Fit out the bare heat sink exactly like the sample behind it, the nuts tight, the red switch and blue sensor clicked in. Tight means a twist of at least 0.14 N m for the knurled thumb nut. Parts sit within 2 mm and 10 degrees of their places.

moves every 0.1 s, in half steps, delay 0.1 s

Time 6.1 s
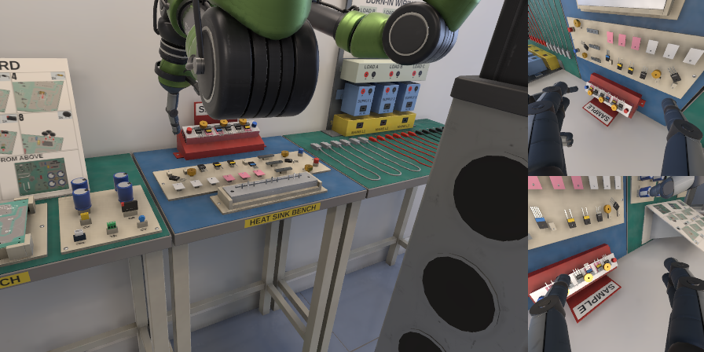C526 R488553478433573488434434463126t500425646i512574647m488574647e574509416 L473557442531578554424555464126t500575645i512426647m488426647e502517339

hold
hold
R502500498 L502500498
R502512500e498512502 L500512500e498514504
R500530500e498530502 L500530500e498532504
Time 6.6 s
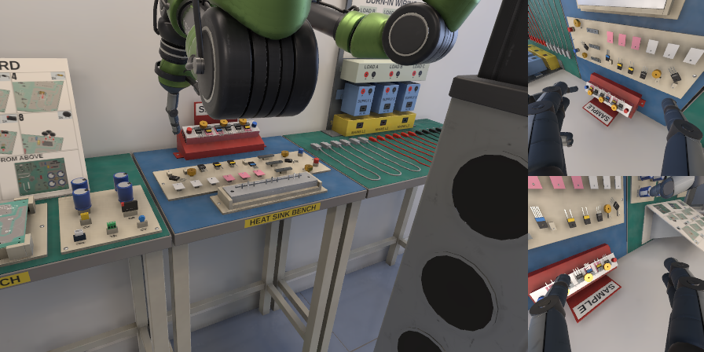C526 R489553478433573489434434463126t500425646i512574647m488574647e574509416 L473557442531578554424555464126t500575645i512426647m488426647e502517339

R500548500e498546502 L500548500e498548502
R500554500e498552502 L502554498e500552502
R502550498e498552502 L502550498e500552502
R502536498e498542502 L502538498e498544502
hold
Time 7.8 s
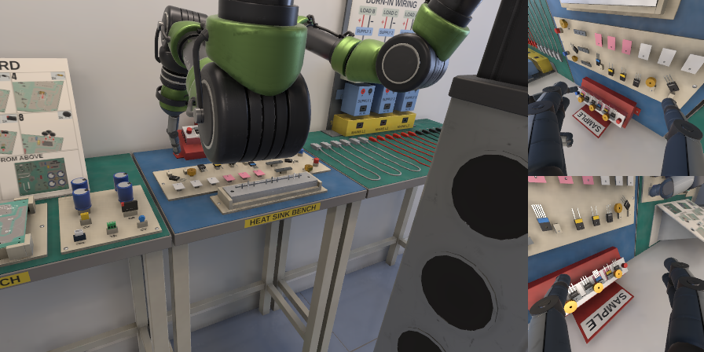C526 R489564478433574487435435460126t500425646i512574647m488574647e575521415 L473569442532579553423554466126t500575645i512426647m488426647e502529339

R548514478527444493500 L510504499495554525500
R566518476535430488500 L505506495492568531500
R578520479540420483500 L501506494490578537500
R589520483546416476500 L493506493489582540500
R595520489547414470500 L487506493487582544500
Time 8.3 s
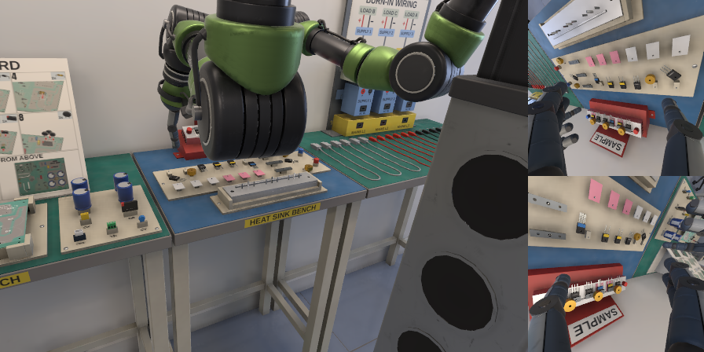C526 R501568473449583477459453422126t500425646i512574647m488574647e582525408 L474570441534588533406535504126t500575645i512426647m488426647e501529341

R600516498546416466500 L477502495483582546500
R603510506546418462500 L471500495484580548500
R598504513544426461500 L466496498483572546500
R589498518542434463500 L466494500485564542500
R570494516532450468500 L470492502488548534500
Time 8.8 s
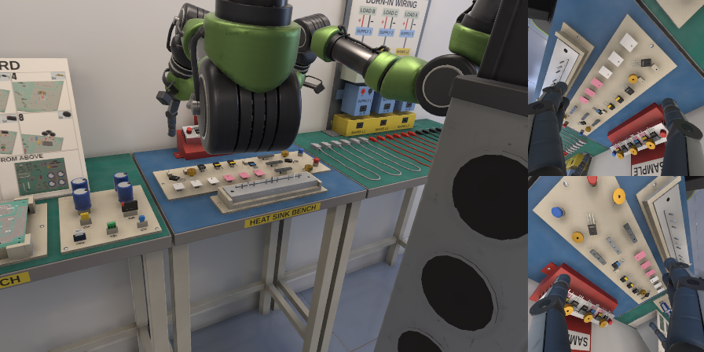C526 R524571474485598488508489401126t500425646i512574647m488574647e591528399 L468571440514599507418508556126t500575645i512426647m488426647e500528344

R552492512523464477500 L478494503491534523500
R529494507512480486500 L488496501496520515500
hold
R504500500502498498500
L500498498500500500500
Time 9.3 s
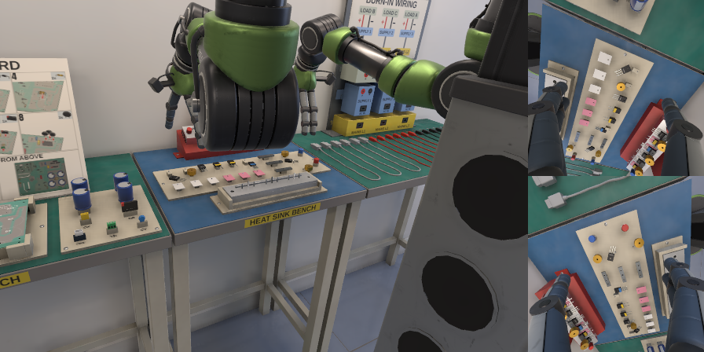C526 R532570477500600499528499404126t500425646i512574647m488574647e594528396 L464570440500600500431500572126t500575645i512426647m488426647e500528345

hold
Rt500504500i500496500m500496500 L502498498t500496500i500504500m500504500
R504498498500502500500t500512500i500488500m500488500 L504502498t500488500i500512500m500512500
R508500497500504500500 L506504497500502500500t500488500i500512500m500512500
R512500499500506500500t500511499i500489499m500489499 L510508497500504500500t500489500i500511500m500511500
R518500498500510500500t500511499i500489499m500489499 L514510496500506500500t500489500i500511500m500511500
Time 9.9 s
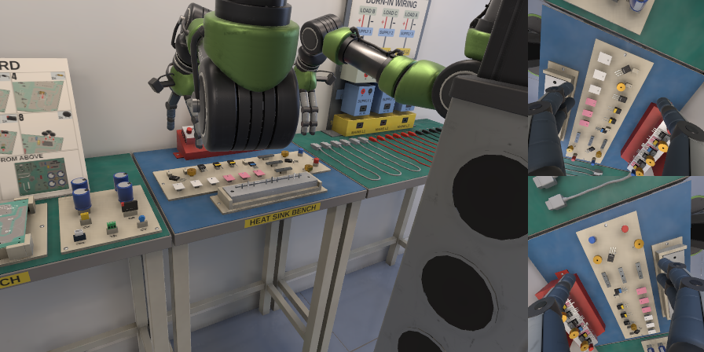C526 R533571477500600500527499404109t500436646i512562647m488562647e594528396 L464571440500600500431500572109t500564646i512438647m488438647e500528345

R526500497500514500500t500511500i500489500m500489500 L518512496500508500500t500489500i500511500m500511500
R538502496500520500500t500512500i500488500m500488500 L519514494500508500500t500489500i500511500m500511500
R556504493500530500500t500513500i500487500m500487500 L519516494500508500500t500489500i500511500m500511500
R575508491502540500500t500512500i500488500m500488500 L519518494500510500500t500489500i500511500m500511500
R593508489502550500500t500512500i500488500m500488500 L521518493500510500500t500489500i500511500m500511500
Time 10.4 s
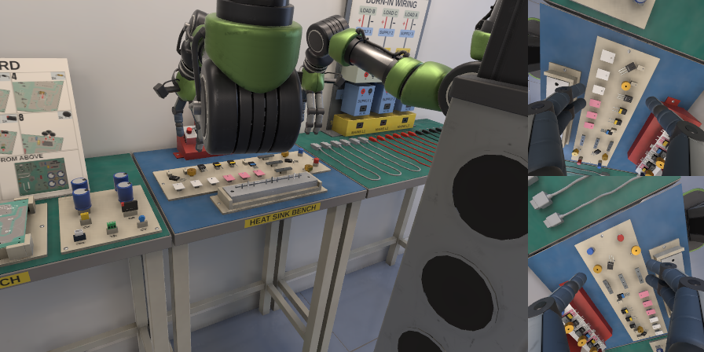C526 R541571476500600499512499401075t500453645i512545646m488545646e598529392 L468574439500600500435500576078t500548646i512453647m488453647e501528342

R601510488500554500500t500512500i500488500m500488500 L521518493500510500500t500489500i500512500m500512500
R594508491500548500500t500512500i500488500m500488500 L522516495502510500500t500489500i500512500m500512500
R576506493500540500500t500512500i500488500m500488500 L520516496502510500500t500488500i500512500m500512500
R552504496500528498500t500512500i500488500m500488500 L519518494500510500500t500488500i500512500m500512500
R534502496500518498500t500502500i500498500m500498500 L519518494500510500500t500488500i500512500m500512500
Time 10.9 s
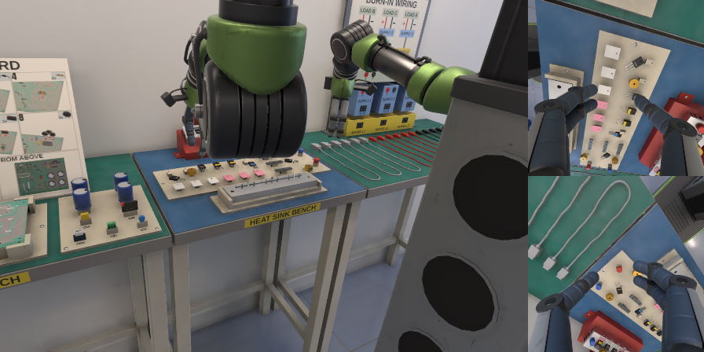C526 R560573474499600500477500403041t500471646i512529647m488529647e602528385 L472578438500600500441500581045t500532646i512470647m488470647e502529340

R518502496t500511497i500492498m500492498 L519518494500510500500t500492498i500506499m500506499
R508500497t500504500i500495500m500495500 L520516496500508500500t500496500i500503500m500503500
Rt500510497i500492498m500492498 L519518494500508500500t500493498i500506499m500506499
Rt500500501i500499501m500499501 L519518494500508500500t500486496i500511497m500511497
Rt500504499i500497499m500497499 L519520494502510500500t500497499i500503499m500503499
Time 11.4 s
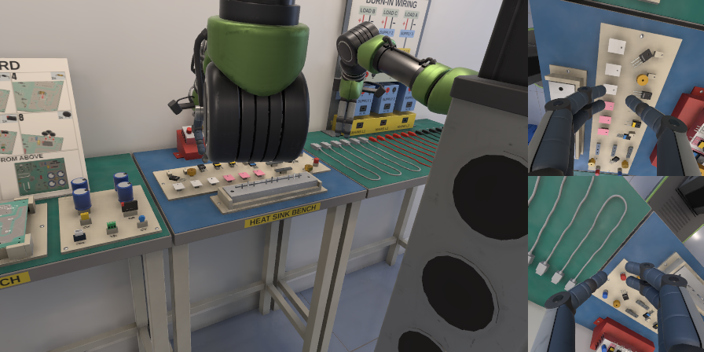C526 R563574474500600500472500404021t500481644i512519645m488519645e603528384 L476582437500600500447500585023t500520645i512480646m488480646e502529337

Rt500511497i500492498m500492498 L518520496502510500500t500504502i500498501m500498501
Rt500501500i500499500m500499500 L516522496500508500500t500508503
Rt500495502i500503501m500503501 L514522496500506500500
R500498498500502500500i500505502m500505502 L510524497
L504526498
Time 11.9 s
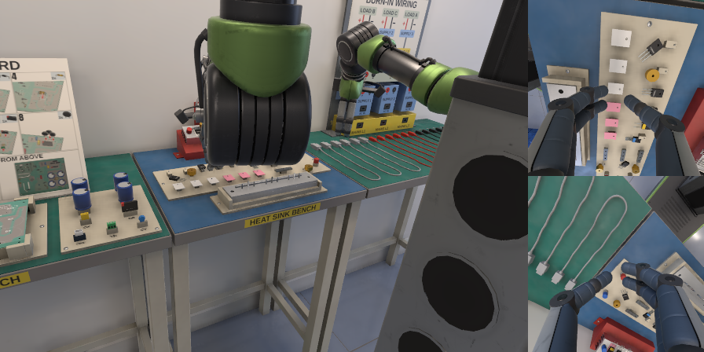C526 R563574474500600500472500404019t500482644i512518646m488518646e603528384 L480587437500600500452500588023t500521646i512480647m488480647e502529336

L502522498
L500518498
L500510498
R502500498 L500508498
hold
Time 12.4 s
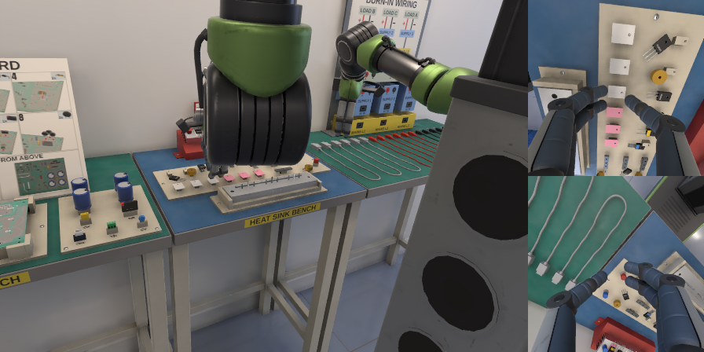C526 R563573474500600500471500404024t500479645i512520646m488520646e603528384 L480591437500600500452500588024t500521646i512480647m488480647e502529336

hold
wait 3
L502504500
L502510500
L502514500
L500516500
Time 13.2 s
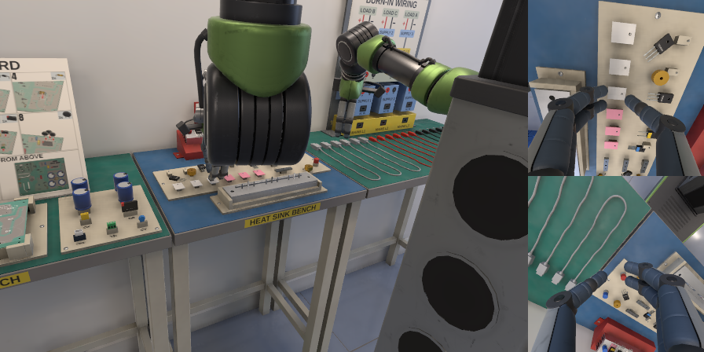C526 R563574474500600500471500404024t500479645i512520646m488520646e603528384 L480593437500600500452500588024t500521646i512480647m488480647e502529336

L500514498
L500510498
hold
hold
hold
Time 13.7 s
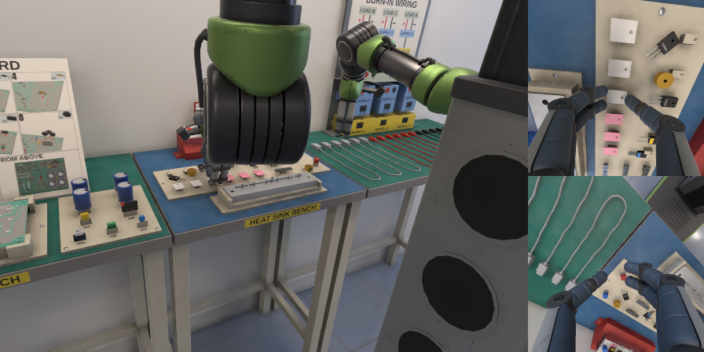C526 R563574474500600500471500404024t500479645i512520646m488520646e603528384 L480595437500600500452500588024t500521646i512480647m488480647e502529337

Lt500495500i500505500m500505500
Lt500494500i500506500m500506500
hold
Lt500494500i500506500m500506500
Lt500494500i500506500m500506500
Lt500497500i500503500m500506500
